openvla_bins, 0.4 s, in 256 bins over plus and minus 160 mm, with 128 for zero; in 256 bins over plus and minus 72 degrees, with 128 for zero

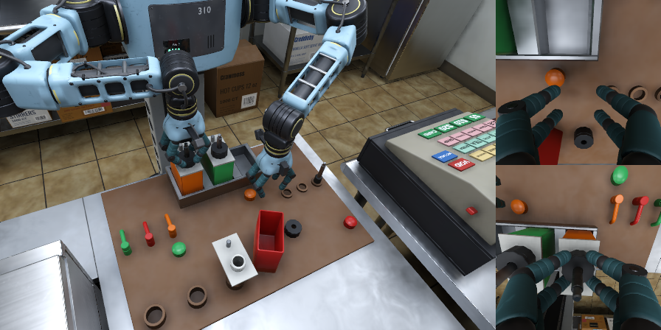R -146 -22 726, -9 65 75, -86 33 -39, 17, tips 19 -16 129, 19 17 130, -19 17 129, -19 -18 130. L 55 51 806, -9 65 75, 89 -29 36, 44, tips 19 30 131, 19 -30 131, -19 -29 131, -19 30 131. Base. Camera 703, 9 -65 -75

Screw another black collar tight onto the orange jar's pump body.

128 127 127 128 128 128 61 129 111 133 127 155 140 127 154 139 127 101 140 128 128 128 128 128 128 100 128 128 128 128 128 128 128 128 128 128 128 128 128 128 128
